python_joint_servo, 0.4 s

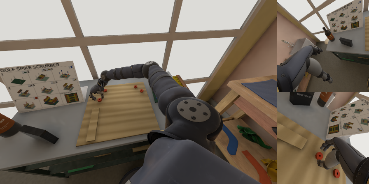R joints 79 45 -99 68 108 -38 -31, 655 -265 50, 0 0 -100, 73 68 0, 41, tips 15 19 124, 24 75 125, 6 75 125, -10 40 66, -21 39 59. L joints 4 118 36 119 110 -79 43, 401 304 462, 0 0 -100, -100 0 0, 96, tips 15 12 123, 21 -106 124, 4 -106 125, -13 -107 122, -28 -104 102. Torso joints 779. Base. Head -52 44. Camera 100 -64 606, 44 -57 -70, -79 -61 0
right.servo_j([1.381, 0.794, -1.724, 1.190, 1.888, -0.663, -0.546])
right.gripper.move(0.041)
right.move_thumb(0.015, 0.019, 0.124)
right.move_index(0.024, 0.075, 0.125)
right.move_middle(0.006, 0.075, 0.125)
right.move_ring(-0.010, 0.040, 0.066)
right.move_little(-0.021, 0.039, 0.059)
left.servo_j([0.069, 2.054, 0.629, 2.072, 1.924, -1.379, 0.746])
left.gripper.move(0.096)
left.move_thumb(0.015, 0.012, 0.123)
left.move_index(0.021, -0.106, 0.124)
left.move_middle(0.004, -0.106, 0.125)
left.move_ring(-0.013, -0.107, 0.122)
left.move_little(-0.028, -0.104, 0.102)
torso.move(0.779)
base.move(0.000, 0.000, 0.000)
head.move(-0.913, 0.775)

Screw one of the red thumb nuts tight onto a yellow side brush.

right.servo_j([1.325, 0.773, -1.704, 1.146, 1.898, -0.638, -0.590])
right.gripper.move(0.040)
right.move_ring(-0.010, 0.040, 0.067)
left.servo_j([0.071, 2.053, 0.629, 2.073, 1.924, -1.380, 0.747])
base.move(0.000, 0.000, -0.001)
